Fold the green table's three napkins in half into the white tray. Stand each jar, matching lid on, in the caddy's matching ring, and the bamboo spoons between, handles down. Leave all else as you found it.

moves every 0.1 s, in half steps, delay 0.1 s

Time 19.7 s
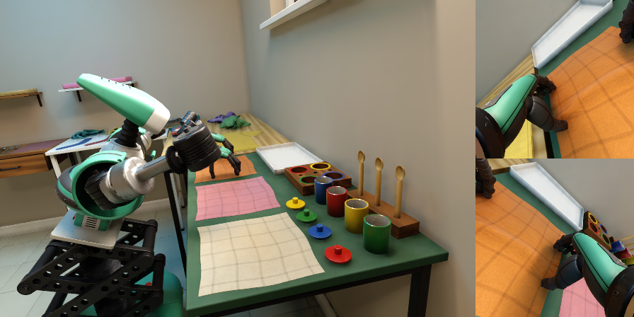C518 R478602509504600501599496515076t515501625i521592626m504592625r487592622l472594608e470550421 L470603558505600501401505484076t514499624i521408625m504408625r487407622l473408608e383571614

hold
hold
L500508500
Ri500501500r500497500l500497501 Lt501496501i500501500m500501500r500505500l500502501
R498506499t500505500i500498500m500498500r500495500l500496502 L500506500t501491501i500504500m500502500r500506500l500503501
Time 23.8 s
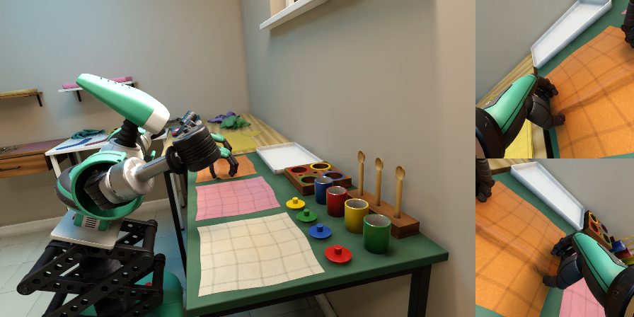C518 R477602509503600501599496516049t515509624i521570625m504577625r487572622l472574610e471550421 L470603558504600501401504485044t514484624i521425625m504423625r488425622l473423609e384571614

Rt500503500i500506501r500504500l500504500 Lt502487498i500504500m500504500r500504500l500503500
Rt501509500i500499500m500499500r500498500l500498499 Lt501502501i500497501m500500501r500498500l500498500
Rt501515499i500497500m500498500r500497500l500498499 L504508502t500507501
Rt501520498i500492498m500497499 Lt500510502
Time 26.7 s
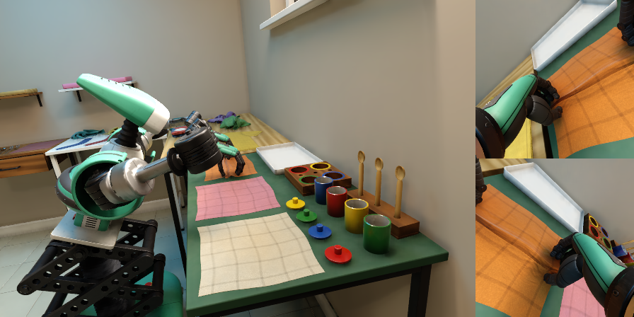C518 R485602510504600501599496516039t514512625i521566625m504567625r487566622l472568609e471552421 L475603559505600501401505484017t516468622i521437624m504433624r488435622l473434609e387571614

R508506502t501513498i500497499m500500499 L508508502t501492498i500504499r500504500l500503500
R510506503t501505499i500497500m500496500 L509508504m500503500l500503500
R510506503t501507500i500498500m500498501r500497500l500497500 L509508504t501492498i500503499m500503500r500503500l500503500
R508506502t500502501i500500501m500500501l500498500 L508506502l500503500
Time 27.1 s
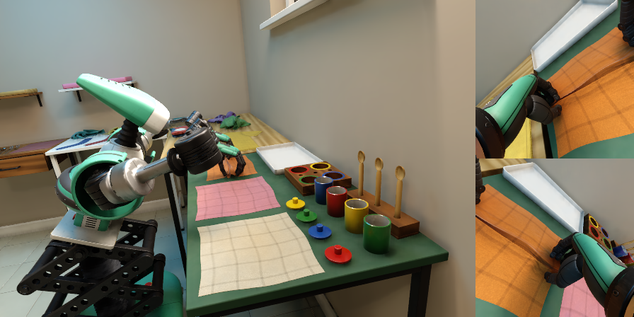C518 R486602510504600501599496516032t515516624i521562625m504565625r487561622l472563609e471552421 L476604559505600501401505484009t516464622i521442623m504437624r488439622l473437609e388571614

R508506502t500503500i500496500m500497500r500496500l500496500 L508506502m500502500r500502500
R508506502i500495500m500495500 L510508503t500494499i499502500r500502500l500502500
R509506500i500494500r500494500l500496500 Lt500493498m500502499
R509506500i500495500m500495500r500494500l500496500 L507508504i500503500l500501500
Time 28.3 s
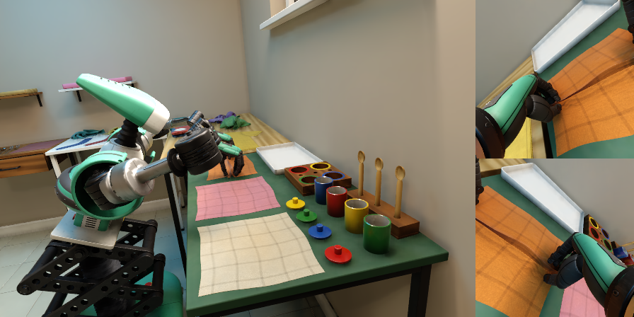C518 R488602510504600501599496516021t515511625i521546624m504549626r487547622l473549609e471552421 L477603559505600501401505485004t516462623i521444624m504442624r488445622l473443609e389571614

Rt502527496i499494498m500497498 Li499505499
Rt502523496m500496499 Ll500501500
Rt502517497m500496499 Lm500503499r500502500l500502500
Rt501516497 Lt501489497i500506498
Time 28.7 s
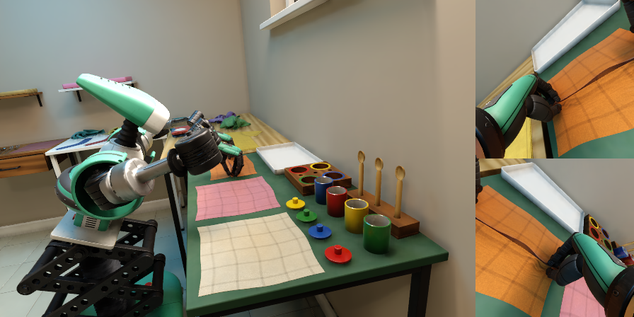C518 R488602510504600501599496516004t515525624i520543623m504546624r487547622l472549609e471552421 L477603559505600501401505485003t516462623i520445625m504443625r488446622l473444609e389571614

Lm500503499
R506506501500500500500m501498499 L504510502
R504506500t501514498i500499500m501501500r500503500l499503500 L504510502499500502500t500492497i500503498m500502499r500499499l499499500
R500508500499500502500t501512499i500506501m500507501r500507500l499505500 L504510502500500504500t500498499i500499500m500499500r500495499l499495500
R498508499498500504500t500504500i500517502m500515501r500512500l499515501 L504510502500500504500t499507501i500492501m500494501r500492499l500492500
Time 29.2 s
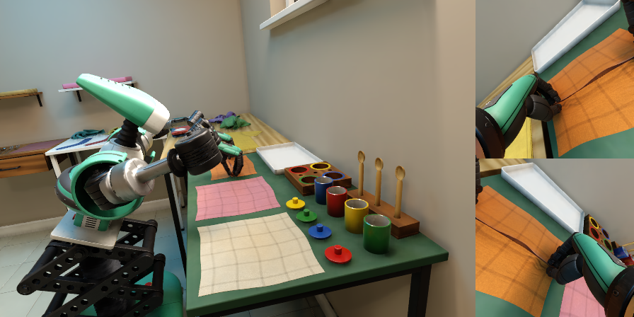C518 R488602510504600501599496516003t515527624i521544624m504545624r487547622l472549609e471552421 L477603559505600501401505485003t516462624i521445625m504443625r487447622l473446609e389571614

R500508500t500509500i500511501m500510501r500508500l501507500 L505508503498500504500t499505501i500495501m500497500r500493500
R500506500498500504500t500502500i500514501m500511501r501508499l501508500 L504508502498500504500t499512501i500490500m500491500r500490500l500491500
Rt500504499i500504500m500504500r500504500 L502508501500500504500t499509501i500495500m500495500r500496500l500496500
R498508499t500497499i500508500m500508500r500508500l500508500 Lt499515501i500489500m500492500r500493500l500492500
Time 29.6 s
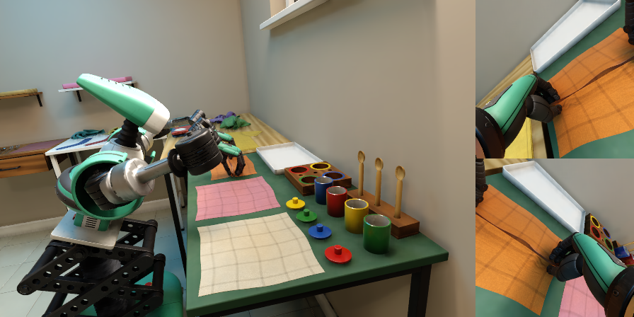C518 R487602510501600500599499516012t515531625i521559625m504558626r487558622l472560609e471553421 L478603559502600500401502485010t516464623i521440625m504439625r487439621l473437609e390570614

Rt500501499i501500500m500502500r500502500l500502500 Lt499514502i500492501m500496501r500497500l500497500
R496506498t500495499i500505500m500507500r500506500l500506500 L499508502499500502500t499520502i500486501m500490501r500492500l500492500
Rt500495500i500503500r500502500l500502500 Lt499516502i501491501m500493501r500497500l500497500
R496506498t500489500i500510500m500512500r500508500l500508500 Lt499521500i501487500m500488500r500493500l500493500
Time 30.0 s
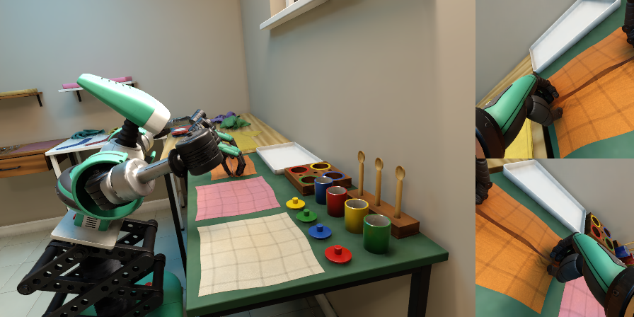C518 R487602510501600500599499516016t515531624i521563625m504563625r488564621l472566609e471553421 L478603560501600500401501485025t515472623i521431625m504432625r487432621l472430609e391570613

R496506498t500496501i500507501m500507501r500503500l500503500 L498508499t499518500i500493500m500493500r500497500l500497500
R496504498t500489501i500513500m500512500r500507500l500507500 Lt500522500i500491500m500489500r500493500l500493500
R496504500r500503500l500503500 Lt500520499i500493499m501490500r500494500l500493500
R496506500t500485501i500515500m500513500r500508500l500508500 Lt501518499i500493499m501490500r500494500l500493500
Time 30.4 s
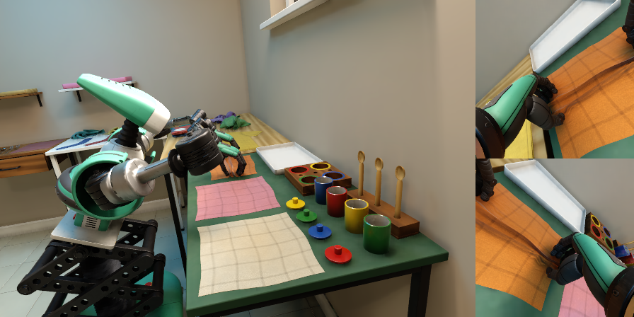C518 R486602510501600500599499516030t515526624i521570625m504572625r487570622l472572609e471553421 L478603559501600500401501485049t514485623i521419625m504422625r487426621l472424609e391570613

R494506499i500505500m500507500r500503500l500504500 Lt501518499i500498500m500492500r500493500l500494500
R492504498t501481500i500504500m500511500r500508500l501508500 Lt501499501i500504501m500499500r500499500l500499500
Ri500498500m500506500r500504500l500504500 L497508501t501477500i499512500m500506500r500502500l500502500
R496506500t501479498i500504500r500509500l500509500 Lt502462496i499518499m500511499
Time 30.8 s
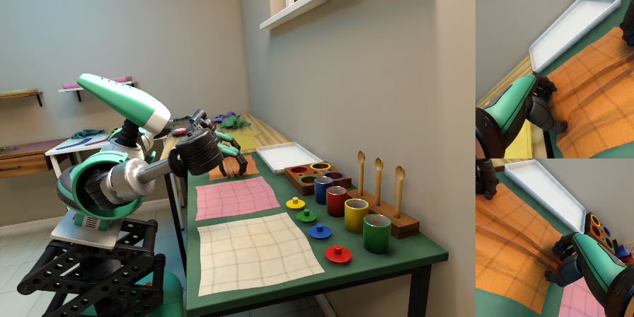C518 R485602510501600500599499516050t515517624i521582625m504584625r487577622l472579610e471553421 L478604559501600500401501485069t515498623i521414625m504414625r487418621l472416609e391570613

Rt500484499m500500501r500507500l500504500 Lt503461494i499517498
Rt500489499i500504501l501503500 Lt502473496m500507500r500503500l500504500
Rt499507501i500497500r500498500l500498500 Lt501494499i500506499m500508500r500508500l500509500
Rt500525501i500489500m500496500r500494500l500496499 Lt499506503i500504501r500511500l500512500
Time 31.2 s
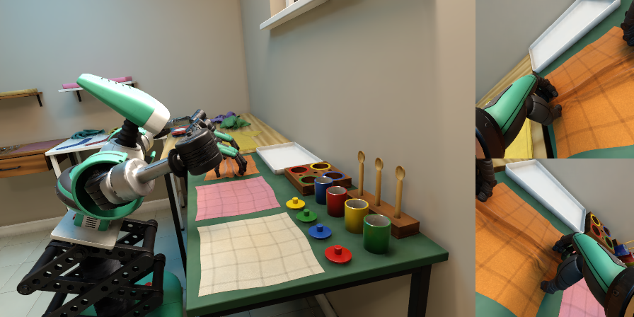C518 R484602510501600500599499516075t516496623i521585625m504587625r487586622l472586610e471552421 L478604559501600500401501485020t517462620i520430624m505425624r487422621l473420609e391570613

Rt499507501i500502500m500499500r500501500l500502499 Lt499508503i500502501m500506501r500510500
Rt500503500i500499500r500502500l500503500 Lt499508503r500507500l500506500
Rt501516499i500492499m500494500r500498500l500498500 Lm500503501r500505500l500504500
Rt501523498i500487498m500492499r500492500l500491500 Ll500504500
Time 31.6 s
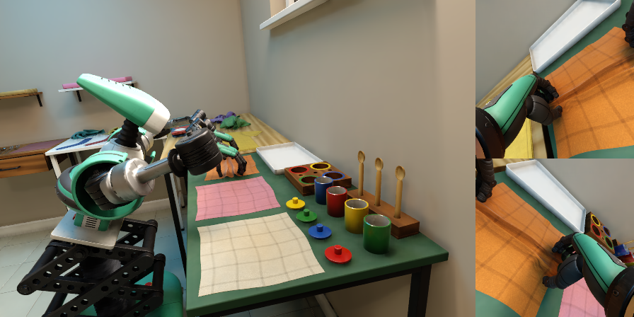C518 R484602510501600500599499516061t515507624i521580625m504586625r487585622l472587609e471552421 L478604559501600500401501485021t516468623i520433625m505430625r487433621l472431609e391570613

Rt501517499i500490499m500493500r500491500 Lt499505501r500503500
Rt501511499i500495500m500494500r500491500l500492500 Ll500502500
Ri500498500m500495500r500492500l500493500 Li501500501
Rt500501500i500503501m500499500r500498500l500498501 Lt499509501i501495501m499498500r500495501l500495501
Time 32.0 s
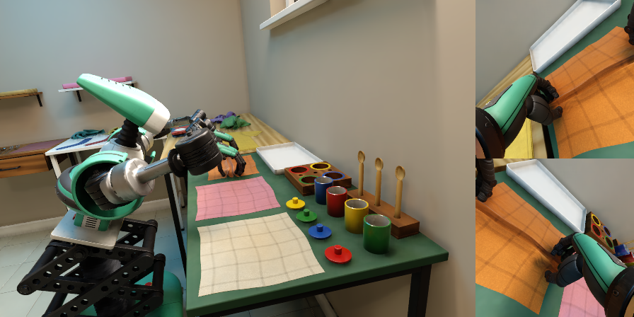C518 R484602510500600500599500516039t515520624i521569624m504579625r487575622l472577609e471553421 L478603560501600500401502485022t516469623i520433625m505431625r487437621l472435609e391570613

Rt500492501i500512501m500505501r500509500l500509501 Lt499518502i501486501m499489501r500487501l500487502
Rt500486501i500519501m500511501r500514500l500517499 Lt500524501i500479500m499482500r500475500l499479500
Rt500484501i500518501m500511501r500514500 Lt500524501i500479500m500481500l499480498
Rt500483500i500515500m500510500r500509500 Lt500525500i500485499m500484499l501487498
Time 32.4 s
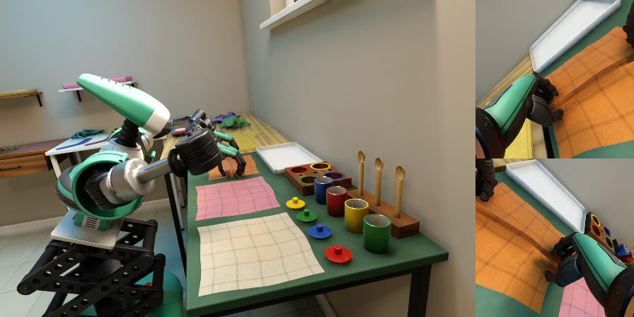C518 R484602510501600500599499516046t515518624i521578625m504581625r487580622l472583610e471552421 L478603560501600500401501485038t515476624i521423626m504423625r487425623l472423611e391570613

R498506499t500484499i500506499m500508500 Lt500524500i500495500m501490499r500495499
Rt500485499i500501500m500507500l500501500 Lt500525499i500500501m500498500r500498500l501498499
Rt500489499i500498500 Lt500524498i500502500m500503500l500499500
Rt500497500m500503501r500499500l500499500 Lt500521498i500502500m500504501
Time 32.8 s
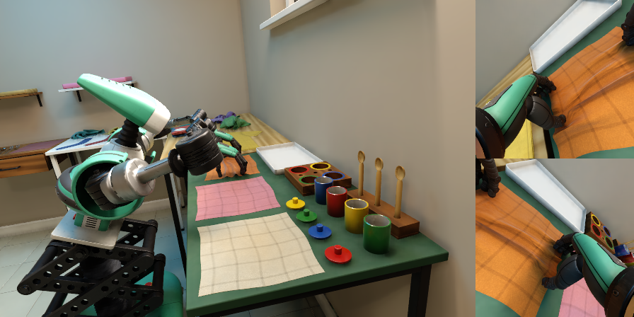C518 R484602510501600500599499516073t515502624i521590625m504589625r487588622l472591609e471552421 L478603560501600500401501484066t515490624i521410625m504407625r487411621l473410609e391570613

R503506499t500511501i500495500m500498501r500495500l500495501 Lt500516498l500500501
R501508498t501524500i500490500m500494500 Lt500495501i500504500m500502500r500504500l500504501
R500508500t501535498i500485500m500492500l500497500 Lt501469501i500511500m500507500r500505500l500505501
Rt501530497m500491499r500498500l500498500 Lt502453497i499518499m500512499l500503500
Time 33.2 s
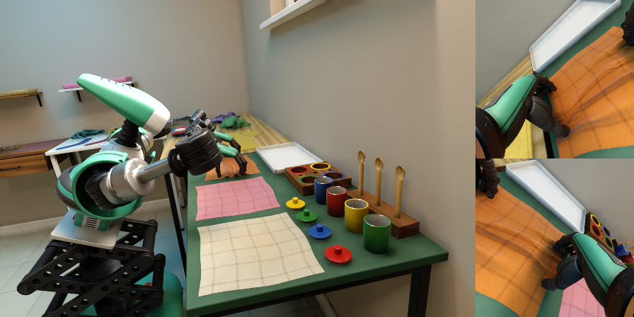C518 R484602510501600500599499516069t515503624i521586625m504589625r487585622l472587609e471552421 L478604560501600500401501485082t515507623i521412625m504409625r487412622l473411609e391570613

Rt501521497i500492499m500493499r500497500l500497500 Lt503450493i499519498m500513499l499499499
R506508501t501504499i500500499m500499500r500499500l500499500 Lt503468496i500508500m500505500r500499500l500500499
Rt499484502i500509500m500507501r500505500l501502500 Lt500506501i500490501m500494501r500495500l498491497
Rt499474502i500516501m500511501r500509500l500508499 Lt498534505i501479502m500487502r500493500l499489497
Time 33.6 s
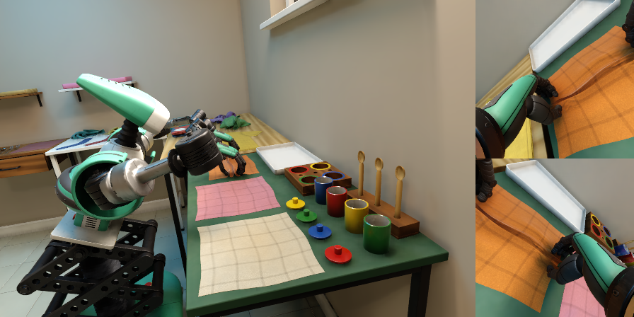C518 R484603510501600500599499516032t516530622i521575625m504579624r487582622l472584609e471553421 L478604560501600500401501485019t517461620i520431624m504422624r487416622l474418611e391570613

R501504498t499474502i500517501m500512501r500509500l501506499 Lt498534503i501476501m500487501r500494500
Rt499476500i500512500m500510501 Lt499529500i501479499m500490500
R498506499499500502500t499479499i500503500l500503499 Lt499528499i500493499m500497500
R496506500t499481498m500505500l499502499 Lt500528499i499500500
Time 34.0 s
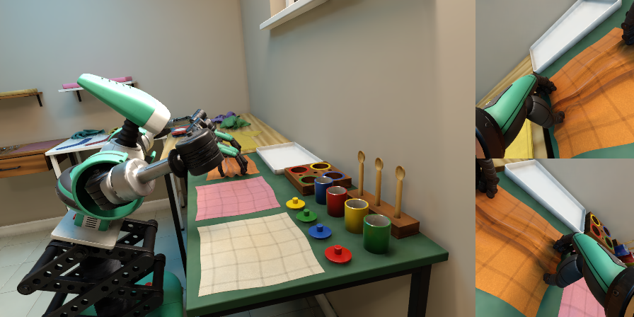C518 R485602509501600500599499516065t516510625i521592626m504590625r487592622l473591609e471553421 L479603560501600500401501485058t515482624i521408625m504409625r487409622l473407608e391570613

Rt500495499i500498500l499502499 Lt500525498i500503501m500501500
Rt500505501 Lt501519497
R502508501t500508501l500501500 Lt501508499m500501500r500501500l500501500
Rm501501501 Lt501481502i500507500m500504500r500504500l500504501
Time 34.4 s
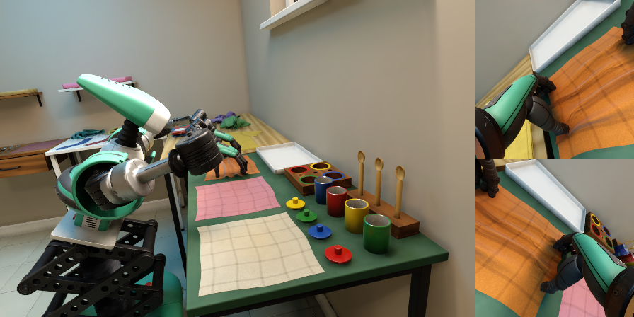C518 R484602509501600500599499516081t515496624i521591626m504593625r487592622l472593607e471553421 L478604559501600500401501485087t515509623i521408626m504406625r487408622l473407608e391570613

Rl500499501 L500510500t501461501i500515500m500509500
R502508501t501511501i500495500m501497500r500494500l501494502 Lt502447496i499523499m500513500
R502510501t501515501i500492500m500495500 Lt503452495l499496499
R504508502t501511501i500495500m500496500r500497500l500498500 L505512504t503471497i500506500m500503500r500499500
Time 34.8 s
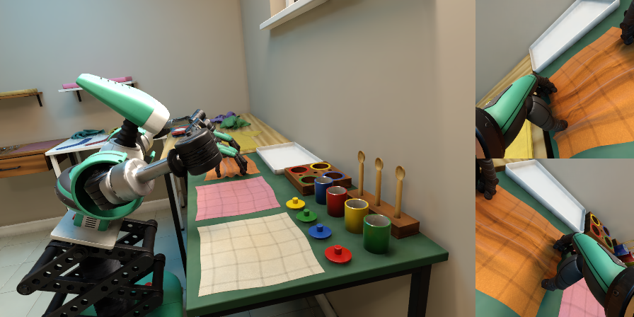C518 R484602509501600500599499516075t515501624i521590625m504594625r487591622l472592608e471553421 L477603559500600500401500485061t514493625i521420626m504414625r487412622l474414610e391570613

R504506502t501503500i500503500m500499500r500504500l499505498 L505510504t501509501i500487501m500493500r500496500l499494498
Rt500496500i500507500m500502501r500507500l499507498 Lt498536504i501477501m500487501r500494500l499494498
Rt500494500i500509500r500507499 Lt498536502i501474501m500487501r500494500l500495498
R502506501i500508500l499507498 Lt498535499i501479498m500493500
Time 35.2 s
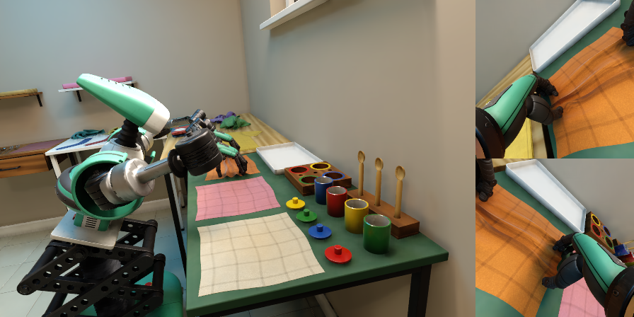C518 R484602509501600500599499516070t515505625i521588626m504592625r487591622l473589609e471553421 L478603559501600500401501485040t517472624i521422626m504412625r487409622l473409609e391570613

Rt500494499m500504500 Lt498534497i500494499m500498500
Rt501496499i500500499 Lt499532496i499500500
Ri500499500m500505501 L496510500t500526495
Rm501505501 Li500502500
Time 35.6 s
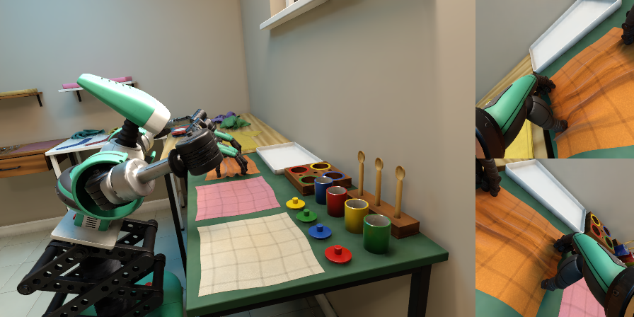C518 R484602510501600500599499516080t515499624i521595626m504592625r487595621l472595607e471553421 L478603560500600500401500485085t514504623i521404625m504405625r487405622l473406607e391570613

R502506501m501505501 Lt500489503i500503500m500503500r500504500l499501501
R502508501t500502500m501506501 L500508500t501469505i500509501m500506500r500505500l500502501
L500510500t501457503i500515501m500510500
R502510501 Lt502460500i500515501m500511500
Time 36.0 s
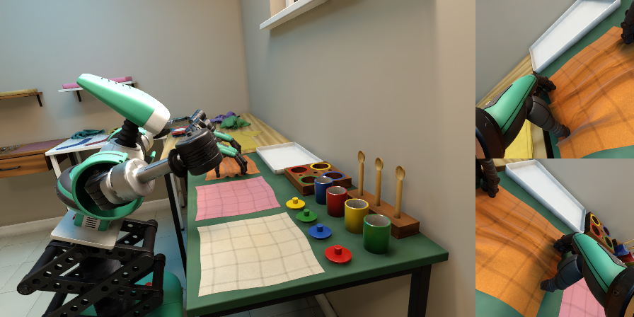C518 R484602510501600500599499516081t515497624i521594626m504592625r487595621l472596607e471553421 L478604560501600500401502485087t514508623i521408626m504404625r487408622l472407608e391570613

Rt500499500i500502500m501508500r500501500l501502499 Lt502467499i500511500r500501500l500501501
Rt500498500i500503500m501509500r500502500 Lt502482500i500502500m500500501r500499500l500499500
Rm501510500l500502499 L507512504t502503501i500491500m500493501r500496500l499496499
Rt500498500 L507510504t501515499i500484499m500490500r500493500l499494498
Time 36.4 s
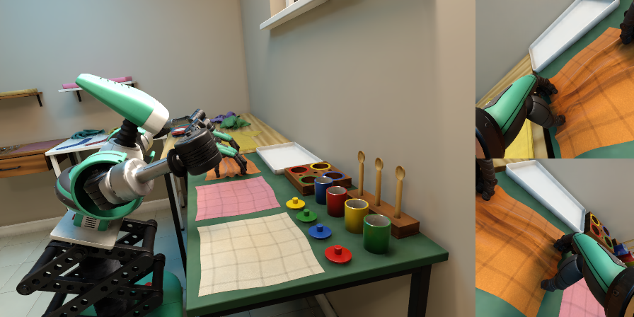C518 R484602509502600500599498516081t515498624i521596626m504594625r487596621l472597606e471553421 L477603559500600500401500485055t514487625i521420626m504414625r487410622l473409608e391570613

Rt500497500m501511500 L505510503t501517499i500484499m500491500r500494500l500495498
Lt501517498
Rt499498500m501512500 Lt502517498m500498500
Rm501512500 Lt502516497
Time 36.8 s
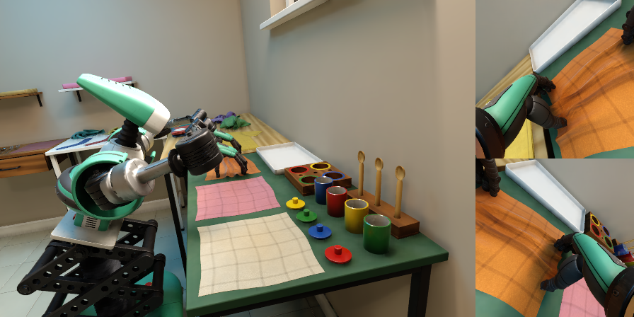C518 R484602510502600500599498516083t515497624i521597626m504595625r487597621l472598606e471553421 L478603560500600500401500484077t514495626i521403626m504403626r487403622l472403606e392570613

R504508500 L497510501t502512497
Rt500498500 Lt501504499r500501500l500501500
Lt500491502i500503500m500503500r500505500l500504502
Rt500500501m500506500r500499500l500503499 Lt499482503i500506501m500504500
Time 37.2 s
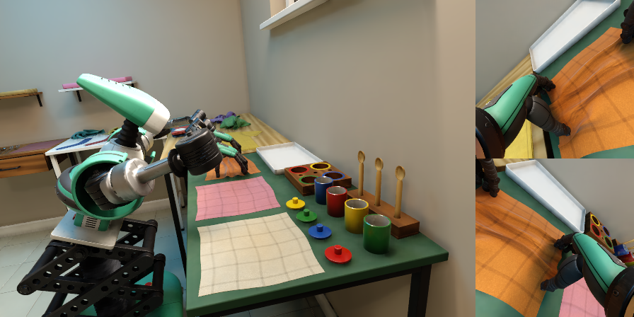C518 R484602510501600500599499516087t515496624i521597626m505599625r487597621l472598606e471553421 L478604560501600500401501485093t516510623i521403626m504402625r487403622l473403606e391570613

Rt500506501i500498500m500499500r500496500l500498501 Lt499480503i500507501m500505500
Rt501515501i500494501m499495500l500496502 L502508501l500502501
Rt501525500i500488501m500491500 Lt500487501i500502500r500501500
Rt502536498i500483501m500487500 Lt500491501i500501500
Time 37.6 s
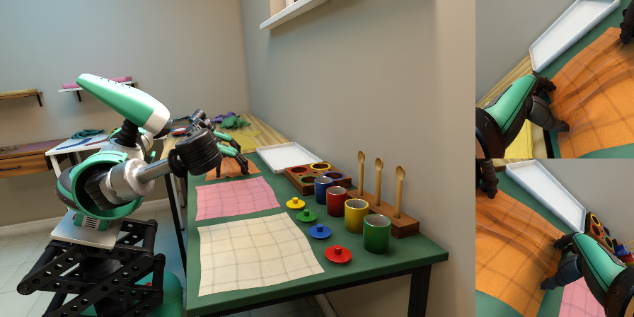C518 R484602510501600500599499516084t515498625i521595626m505601625r487594621l472597606e471553421 L477603559500600500401500485082t515503625i521408626m504405625r487408622l473406608e391570613

Rt501528498i500488500m500491500l501498501 Lt500494501i500499500r500501500l500501500
Rt501519498m500494500r500496500l501496501 Lr500502500
Rt501511497i500492498m500491500r500491500l501492502 Lt500497500l500501500
Rt501504498i500492498m500489499r500486500l500488501 Lt500498500i500498499
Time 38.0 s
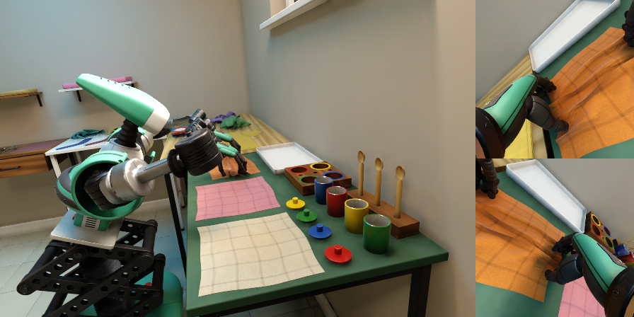C518 R484602510500600500599500516048t515523625i521583626m504589625r487592621l473593608e471553421 L477603559500600500401500485080t515502625i521408626m504406625r487409622l473408608e391570613

Rt500499500i500493499m500490500r500485500l500487501 Lm500500501
Rt500496501r500489500l500490500
Rt499495501r500493500l500494500 Lr500501500l500501501
Rm500493500r500496500l500496500 Lt500497500
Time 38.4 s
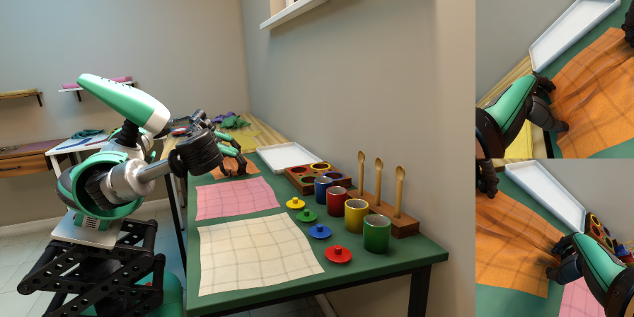C518 R485602510501600500599499516038t516526623i521576625m504583625r487576621l473578609e472553421 L478603559501600500401501485081t515503624i521407625m504407625r487410622l473408608e391570613

R496506498m500494500 L502506501m500499500
R496498498t499490501i500506501m500499500r500506501l500505500 L501498503t500498500i500499500r500498500l500499499
R498486499t500492501i500503501m500497500r500505500l500505500 L501486503m500498500r500495500l500496498
R502470501t500487500i500509500m500504500r500512500l500512500 L502468501t500500501i500498500m500498500r500493500l500494498
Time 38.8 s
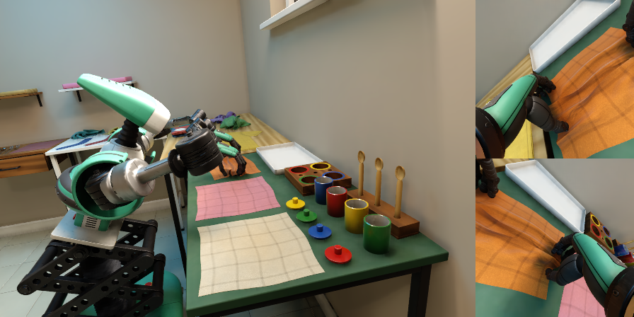C518 R484602509501600500599499516041t515522624i521576625m504581625r487573621l473575609e471553421 L478603559500600500401501485081t515502624i521406625m504407625r487411622l473409609e391570613

R504460502t500496500i500501500m500499500r500504500l500504500 L503460499t500497500i500503500m500502500r500499500l500498500
R509472504t500492500i500506500m500505500r500508500l500507500 L504470500t500490501i500505501m500503500
R519486507t500498500i500501500m500501500r500502500l500501500 L510486503t500499500i500502500r500502500l500502501
R530496508t500494500i500506500m500506500r500506500l501502500 L518494504t500497500i500504500m500505500r500504500l500504502
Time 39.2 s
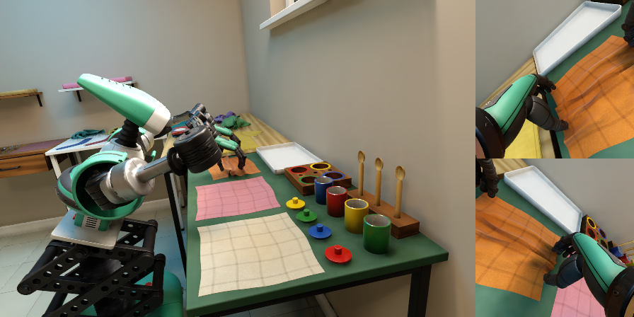C518 R485596510500600500599500516055t515512624i521582626m504582625r487582622l473585610e471551421 L478597560501600500401501485076t515498625i521408626m504407625r487407622l473406607e393569613

R538496509t500500499i500500499m499500500r501500500l500499499 L521496503t500499499i500505499m500505500r500504500l500505501
R539498510t500501500r500499500e500498504 L521496503t500494499i500503500m500505500r500504500l500504501
R537498511t500504500i500498500m500496500r500496500l499499500 L521498503i500504500m500505500r500507500l500506500
R533500510502500501500t500502500m500499500r500495500l500497500 L519502503499500502500t500495500i500505500m500505500r500504500l499506500
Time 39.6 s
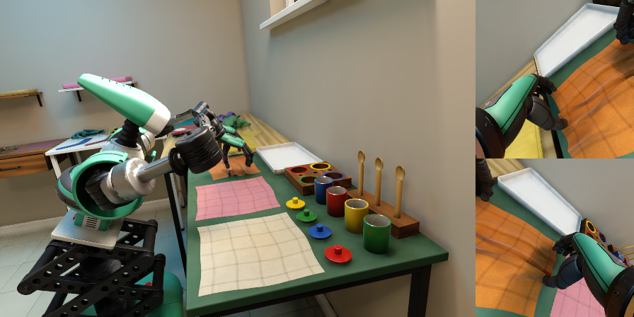C518 R493595511500600500599500516060t515509624i521584625m504585625r488585622l473586609e471551422 L483596560500600500401500485067t515494624i521413625m504412625r487411622l473412609e396568612

R530504508501500503500t500511499i500494500m500498499r500494500l500495500 L519504503t500495500i500508500m500508500r500507500
R529506505t500502500i500497500m500497500r500498500l500498500 L516506503499500502500t500495500i500505500m500505500l500506500
R528508507498500504500t500504500i500493500m500495500r500495500l500496500 L514508503501500503500t500493500i500505500m500505500r500507500l500506500
R523512507t500503500i500495500r500495500l500495500 L513510502500500504500t500496500i500505500m500505500l500506500
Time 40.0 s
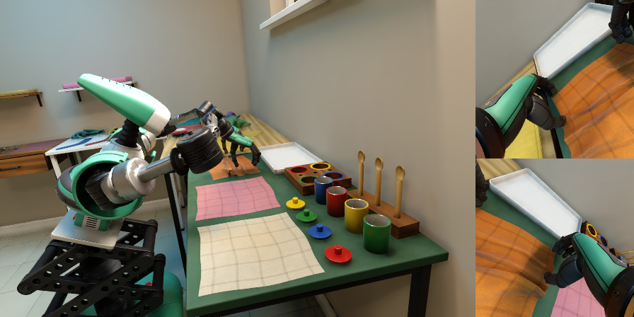C518 R500595512499600500599501516049t515517624i521580625m504582625r487580622l472582609e472552423 L487596561499600500401499485053t515488624i521419625m504420625r487418622l472418609e399568612

R520512505t500504500i500495500m500495500r500495500l500495500 L513510502t500496500i500505500m500505500r500505500l500505500
R513508502502500501500t500504500i500495500m500495500r500496500l500495500 L508508502t500496500i500505500m500505500r500505500
R506504501t500503500m500495500r500497500 L503504499t500496500i500504500m500504500r500505500
R502500501500500500500t500506499i500496499m500499499 L500502500t500496500
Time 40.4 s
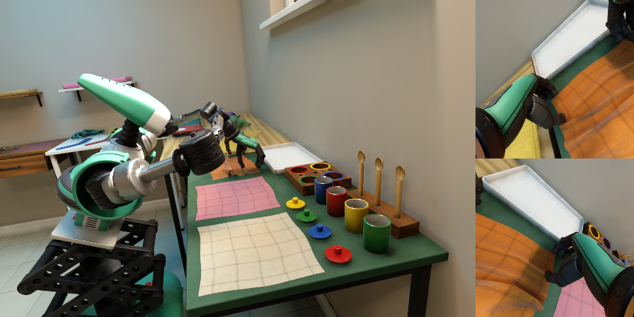C518 R504598513497600499599503516041t515519624i521575625m504576625r487575622l472577609e472554424 L489598561497600500401497485043t515483624i521425625m504426625r487424622l473425609e402568611

R502500501t501519496i500490498m500495499 Lt500497500i500502500
R500500500t500502500i500498500m500499500 Lt501487498i500508499m500504499
Rt501509498i500495499m500496499 Lt500498500i500502500m500501500
Rt499490502i500505501m500501501 Lt500501500i501499500m500499500
